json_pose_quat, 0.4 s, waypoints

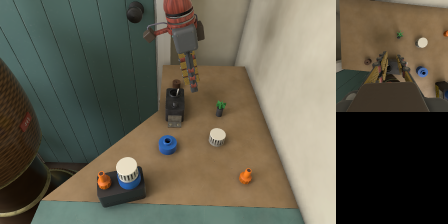R 699 27 110, 22 0 -97, 4 -100 0, 29. Camera 592 -479 498, 5 71 -71, 100 -7 0
{"arm": {"position": [0.699, 0.027, 0.110], "rotation": [0.000, -0.993, -0.020, -0.113], "gripper": 0.029}}

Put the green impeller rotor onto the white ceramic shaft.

{"arm": {"position": [0.777, -0.001, 0.097], "rotation": [-0.003, -1.000, -0.002, -0.014], "gripper": 0.046}}
